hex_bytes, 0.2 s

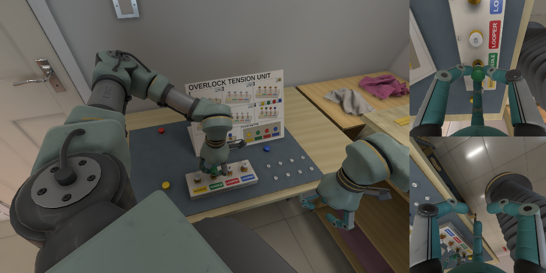R 321 526 219, 0 100 0, -64 0 -76, 36, tips 0 -26 132, 23 13 133, -23 13 133. L 31 574 379, 0 100 0, 68 0 -74, 19, tips 0 18 146, 15 -10 145, -15 -9 146. Base. Head 47 46. Camera 664, 0 73 69, 100 0 0

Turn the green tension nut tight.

800800800800800800BE6800800800800800800800800800800800800800800800F8080080080081281B806800800800800800800800800
